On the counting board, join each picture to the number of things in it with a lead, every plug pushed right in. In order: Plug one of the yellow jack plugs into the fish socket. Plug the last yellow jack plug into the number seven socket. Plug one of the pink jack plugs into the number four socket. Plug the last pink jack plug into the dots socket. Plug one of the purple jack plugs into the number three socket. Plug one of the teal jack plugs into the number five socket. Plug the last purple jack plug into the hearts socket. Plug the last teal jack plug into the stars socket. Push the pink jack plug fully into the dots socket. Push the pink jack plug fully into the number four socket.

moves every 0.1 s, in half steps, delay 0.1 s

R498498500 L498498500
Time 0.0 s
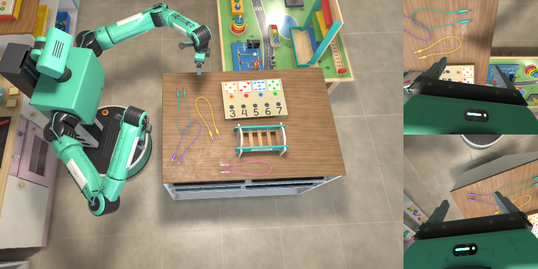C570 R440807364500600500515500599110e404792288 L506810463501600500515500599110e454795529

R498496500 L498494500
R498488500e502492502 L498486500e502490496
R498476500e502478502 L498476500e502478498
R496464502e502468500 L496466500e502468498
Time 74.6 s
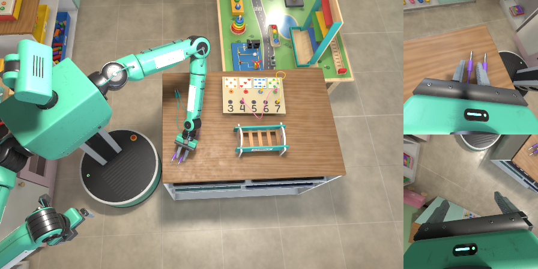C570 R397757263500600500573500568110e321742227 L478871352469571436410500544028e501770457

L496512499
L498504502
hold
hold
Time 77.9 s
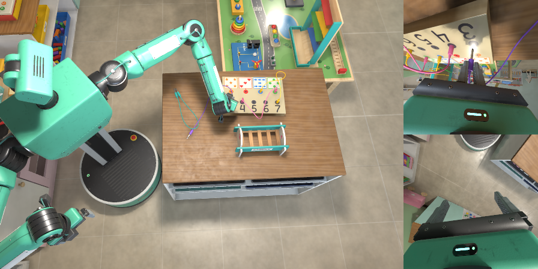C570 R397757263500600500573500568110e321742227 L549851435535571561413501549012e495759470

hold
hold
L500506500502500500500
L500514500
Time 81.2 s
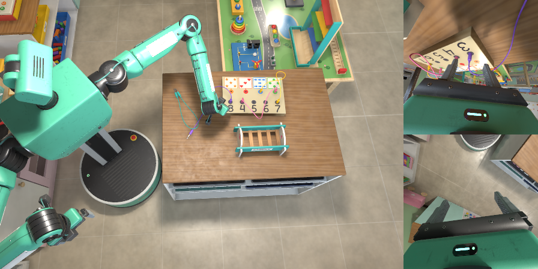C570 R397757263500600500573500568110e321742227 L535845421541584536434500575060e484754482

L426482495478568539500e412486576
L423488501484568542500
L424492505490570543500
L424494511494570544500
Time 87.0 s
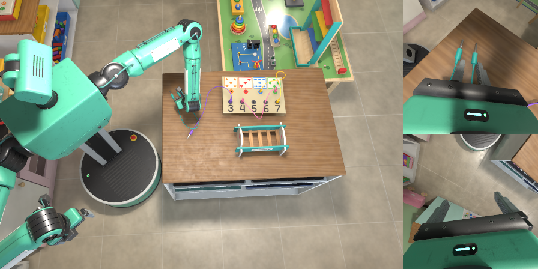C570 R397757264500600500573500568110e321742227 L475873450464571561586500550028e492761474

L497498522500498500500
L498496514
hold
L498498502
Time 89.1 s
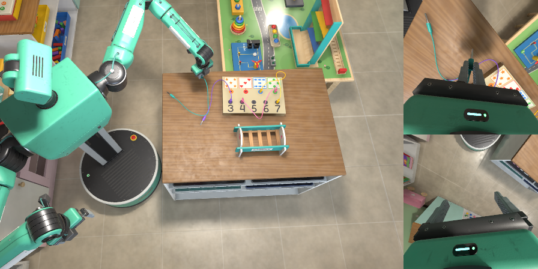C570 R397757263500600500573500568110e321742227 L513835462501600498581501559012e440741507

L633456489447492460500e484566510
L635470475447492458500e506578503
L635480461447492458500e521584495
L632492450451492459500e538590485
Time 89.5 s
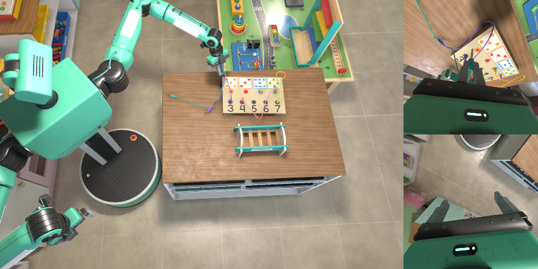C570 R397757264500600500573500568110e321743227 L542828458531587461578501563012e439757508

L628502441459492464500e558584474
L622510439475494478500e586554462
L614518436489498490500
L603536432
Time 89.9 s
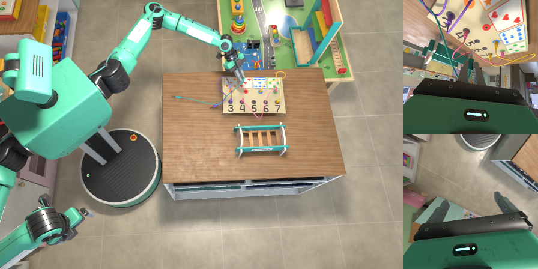C570 R397757264500600500573500568110e321742227 L569831446546571446576501565012e456770500

L587552432
L556570447
L529578466e568486451
L508562487e554466461
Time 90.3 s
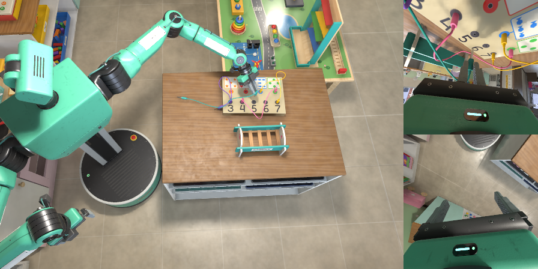C570 R397757263500600500573500568110e321742227 L583845435546570446576501565012e475768489

L500538498e547454466
L496518499e529470478
L498504498
hold
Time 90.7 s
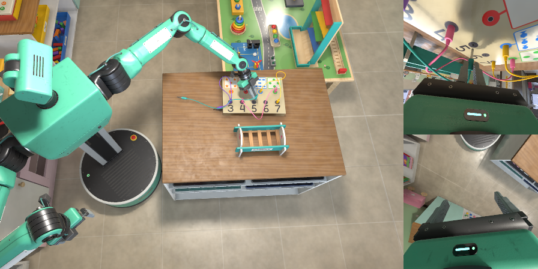C570 R397757263500600500573500568110e320742227 L583851434546570446575500566012e481762485

hold
L496496501
hold
hold
L496502499500500498500
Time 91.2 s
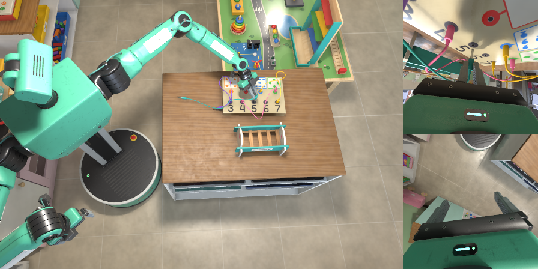C570 R397757264500600500573500568110e320742227 L583851435546571446575500566012e481762485

L496508499
L494510501
L494508501
hold
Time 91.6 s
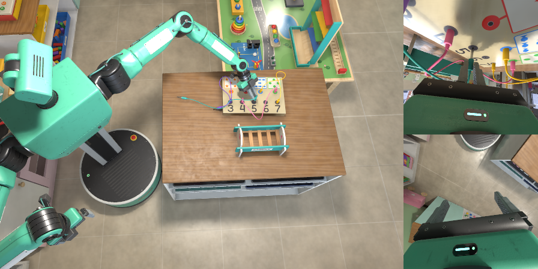C570 R397757263500600500573500568110e320742227 L583854435547570446575500566012e483760483

hold
hold
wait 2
L496494499
hold
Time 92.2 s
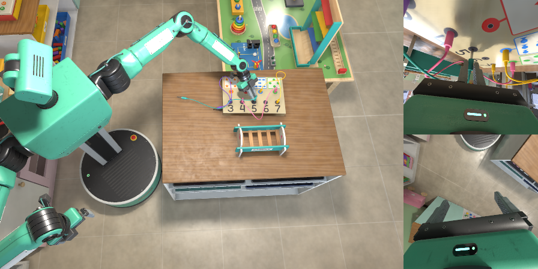C570 R397757264500600500573500568110e320742227 L583854435547570446575500566012e483760483

L496494499500498500500
hold
hold
hold
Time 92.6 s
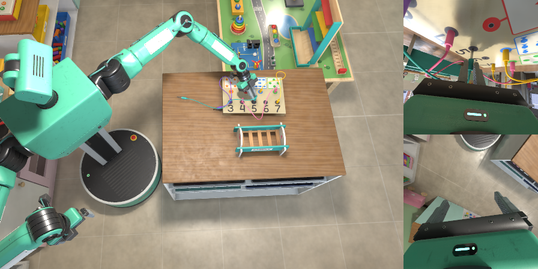C570 R397757264500600500573500568110e320742227 L582853435547570447575500566012e483760483

L498494500
L498492502
L498496502500500498500
L496500501
L496500499
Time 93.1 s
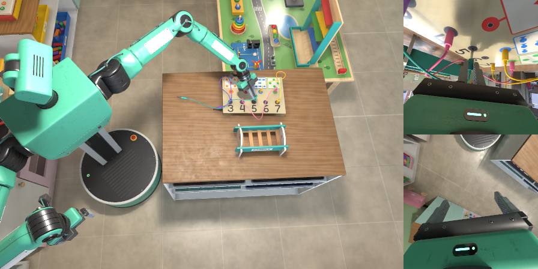C570 R397757264500600500573500568110e320742227 L583853435548570447575499566012e483760483

hold
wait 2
R496500499
R496506499e504510501 L496494499e498506502
R496512501e504518501 Le495514505
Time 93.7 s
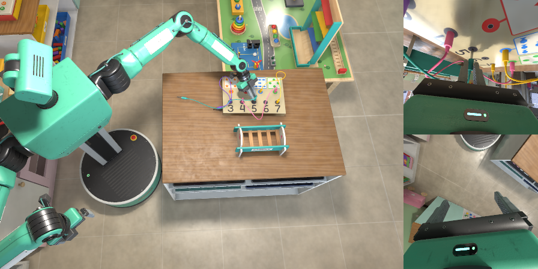C570 R397757263500600500573500568110e320743227 L583854435548570447575499566012e483761484

R496520501e504524501 Le491520509
R498524500e504526501 Le491524509
R498530500e504532501 L498494500e489528508
R496534499e502536500 Le488530510
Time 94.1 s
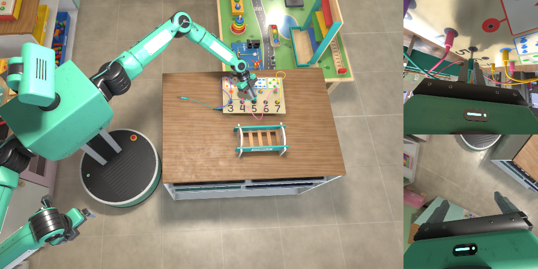C570 R397762264500600500573500568110e321749227 L582854435548570447575499566012e480766486

R496538499e502540500 Le488532510
R496538499e504542501 Le488534510
R496538501e504542501 Le487534508
R496538501e502540500 Le489534508
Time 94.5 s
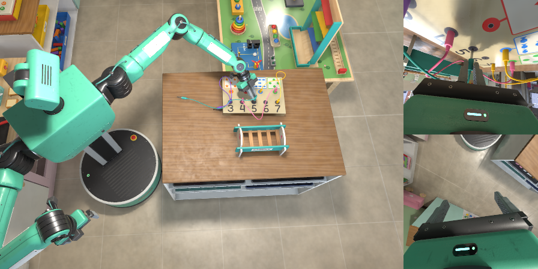C570 R397771263500600500573500568110e321758227 L582854435548570447575499566012e476773489

R498536502e504536501 Le491534507
R498534500e502534500 Le493530505
R496528499e502530500 L498496500e495526503
R496522499e502526500 L498500500e498522502
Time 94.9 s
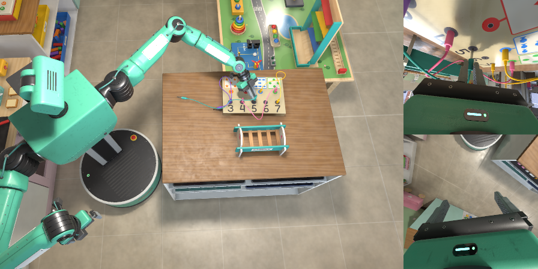C570 R397778264500600500573500568110e321765227 L582853435548570447575499566012e474779491

R496516499e502518500 Le498516498
R498510500e502514498
Re504502501
R496502501
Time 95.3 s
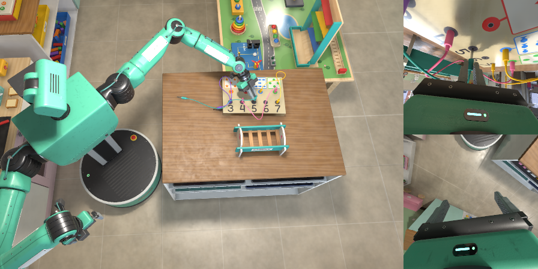C570 R397782263500600500573500568110e321767227 L583853435548570447575499566012e473782491

hold
hold
L498496500
L500494498498500500500
L500498498
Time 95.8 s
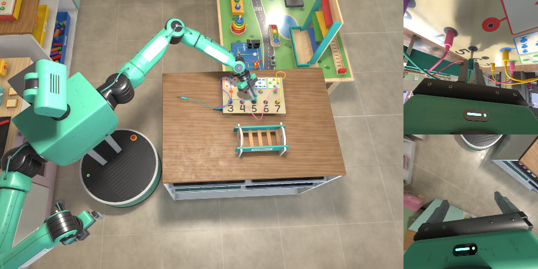C570 R397782264500600500573500568110e321767227 L583853435548570447575500566012e473782491

L498506500
L498516500
L498522500
L498528498
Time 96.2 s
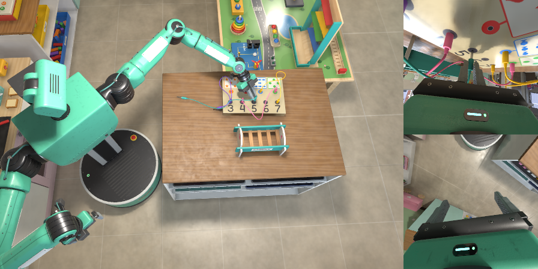C570 R397782264500600500573500568110e321767227 L583857435548570446575500566012e474783490

L498526500
L498526500
L498530500502500502500
L498524500
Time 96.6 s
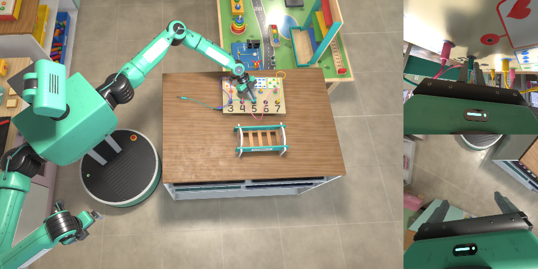C570 R396782263500600500573500568110e321767227 L583861435548569446575500566012e476784489

hold
L498506500
L498496500
hold
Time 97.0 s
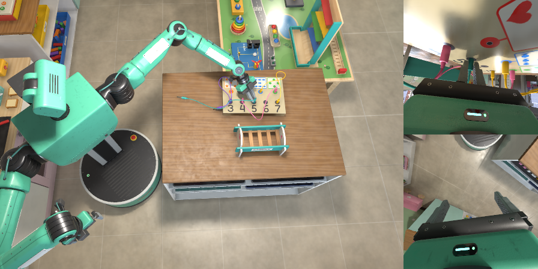C570 R397782263500600500573500568110e321767227 L583861435548569446575500566012e476783489

L498494500
hold
hold
L498494500500500500516
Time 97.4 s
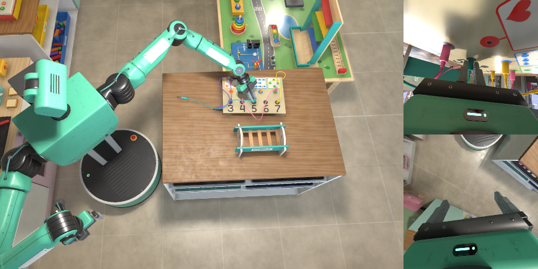C570 R397782264500600500573500568110e321767227 L583861435547570446575500566012e476783489

hold
hold
hold
L496496501
L491482507
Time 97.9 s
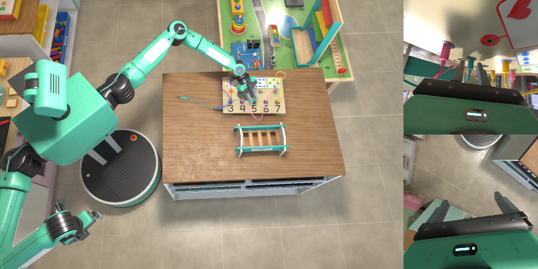C570 R397782263500600500573500568110e321767227 L583861435547570446575500566028e476783489

L486462516
L479430531
L473402545502500500500
L468390556511494510500
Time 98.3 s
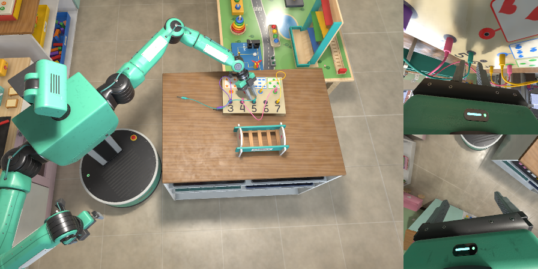C570 R397782264500600500573500568110e321767227 L580850440547570447575500566028e467781495

L457394563520488519500
L430418565530482531500
L401444569537478540500
L381466570540476546500
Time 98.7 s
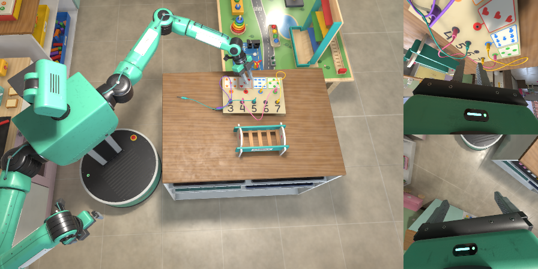C570 R397782264500600500573500568110e321767227 L568831453538585464567500574028e457768501

L371480566538474548500e462444509
L378488559532476545500
L396492552527480540500
L424494536518488529500
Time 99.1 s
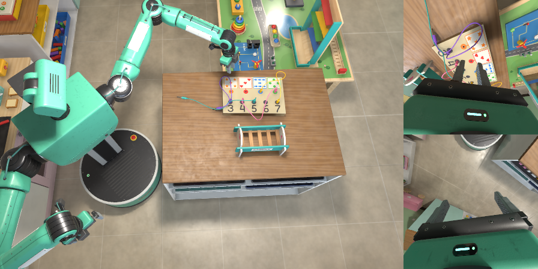C570 R397782264500600500573500568110e321767227 L542826467512599493553500585028e449757502

L451496521510492518500
L474498510505496511500
hold
hold
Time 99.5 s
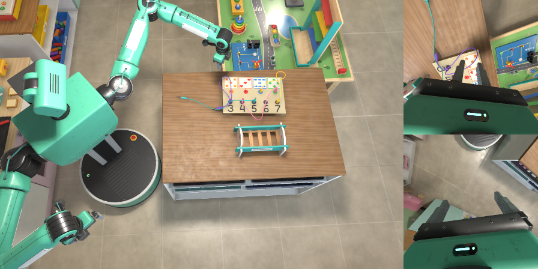C570 R397782264500600500573500568110e321767227 L534826471500600500548500587028e447754502

hold
L496498499
L496500499
hold
hold
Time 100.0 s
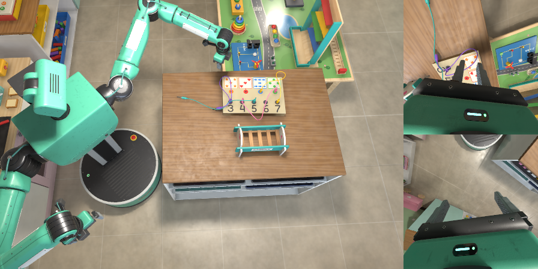C570 R397782264500600500573500568110e321767227 L534826471500600500549500587028e447754502

hold
L491508491500500500496
L487520478500496500500
L479536461502488502500
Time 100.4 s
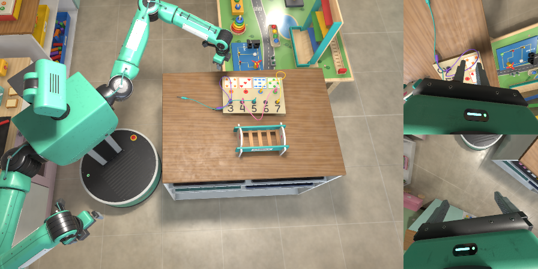C570 R397782264500600500573500568110e321767227 L533829469500600500548500588024e448754502

L471550445501480506500
L468556439503472508500
L468556441503468508500
L468558441503468508500
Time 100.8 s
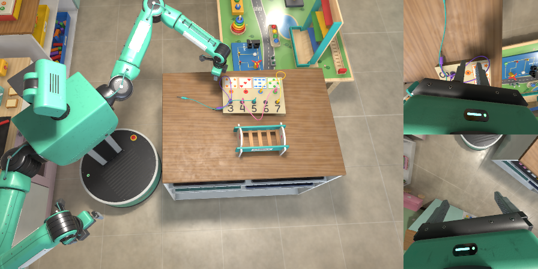C570 R397782263500600500573500568110e321767227 L527841456494600502530500595024e454755499

L470560441503468508500
L472568443501474506500e545526482
L477578448501484504500
L484580457500492502500
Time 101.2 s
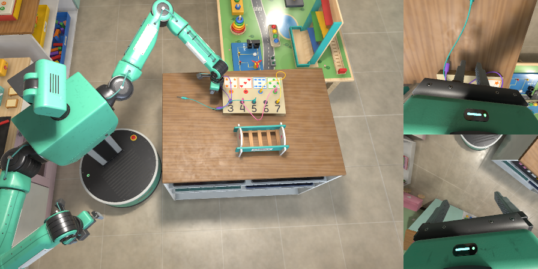C570 R397782264500600500573500568110e321767227 L522856444488599502511500599024e463759496

L488576468
L493564481
L497550490
L499534496
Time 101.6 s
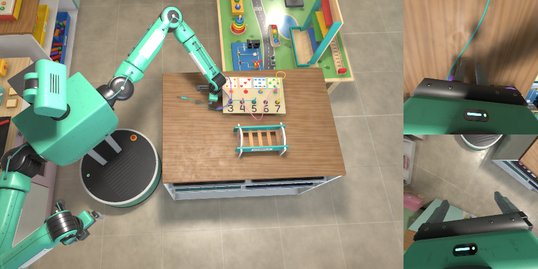C570 R397782264500600500573500568110e321767227 L521871439488599501510500600024e471764491

L498520498
hold
L498500498
L497498490
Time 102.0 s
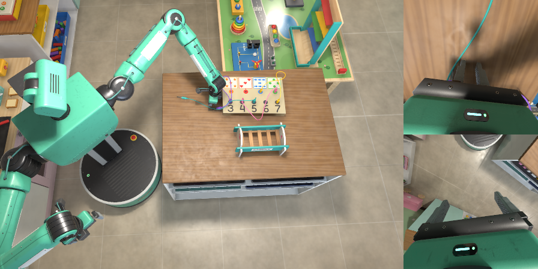C570 R397782264500600500573500568110e321767227 L521874438488599501510500600024e473765491

L495498479
L494496471
L493498465
L493498467
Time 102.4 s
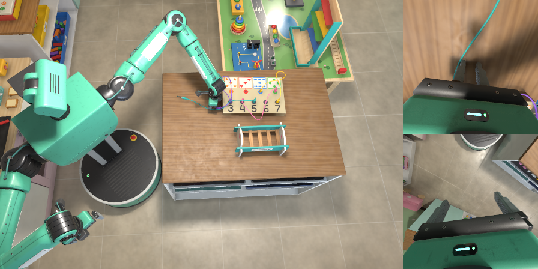C570 R397782263500600500573500568110e321767227 L520874432488599501510500599024e475766489

L494498473
L495496481
L495496489
hold
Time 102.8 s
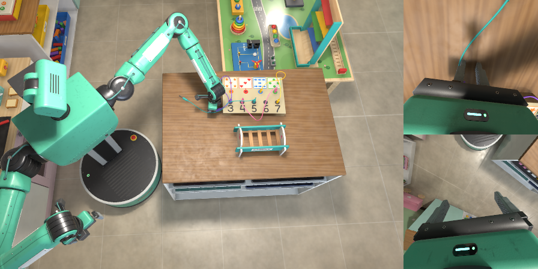C570 R397782264500600500573500568110e321767227 L519874428488599501510500599024e477768488

L498498500
hold
hold
hold
hold
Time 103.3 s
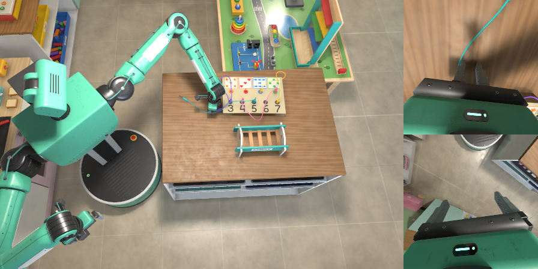C570 R397782264500600500573500568110e321767227 L519874428488599501510500599024e477768488

L500498500
hold
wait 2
L496496497500496500500
L497496493500490500500
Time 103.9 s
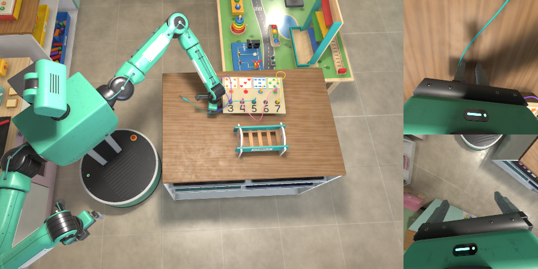C570 R397782264500600500573500568110e321767227 L519874428488599501509500600024e477768488

L497498490500484498500
L496498485500478498500
L497498481500472500500
L497498477500468500500
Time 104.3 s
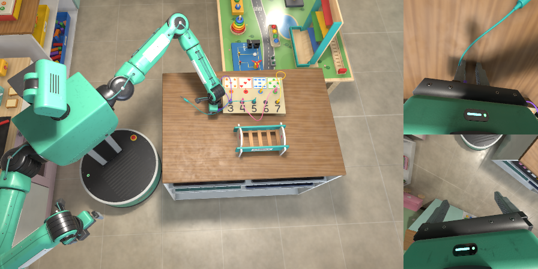C570 R397782264500600500573500568110e321767227 L519874425488599499493500600024e478768487

L499498478500466500500
L499498478500466500500
L501498480500470500500
L503498482500474500500
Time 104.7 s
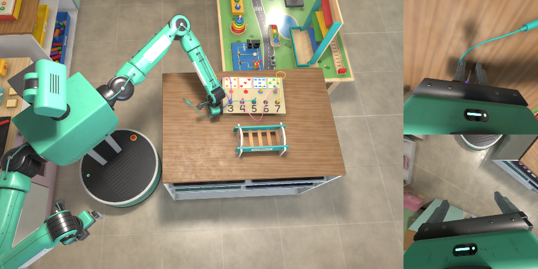C570 R397782264500600500573500568110e321767227 L520874420489599497469500595024e479770486

L502498488500480500500
L499498492500488500500
hold
hold
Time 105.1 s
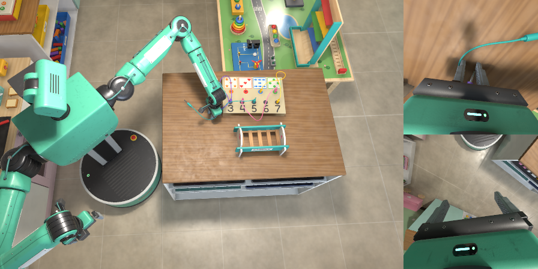C570 R397782264500600500573500568110e321767227 L520874418489599495459500591024e480771485

hold
hold
L497496508
L496494516500502498500e491500509
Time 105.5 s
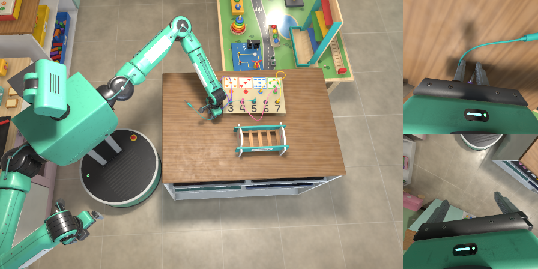C570 R397782263500600500573500568110e321767227 L520874419489599495459500591024e480770486

L499492518500512498500
L508490517501524496500
L514492514501530496500
L517492507501530496500
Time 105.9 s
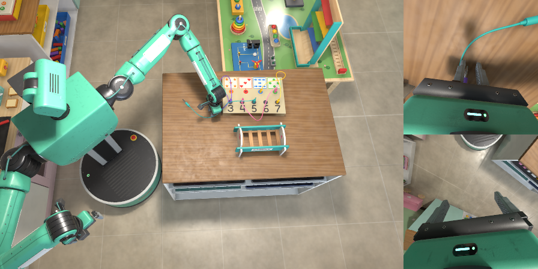C570 R397782264500600500573500568110e320767227 L522872422490600497473500596024e478770487

L522488503500524498500
L526484504500518498500
L526478504500512498500
L524478503
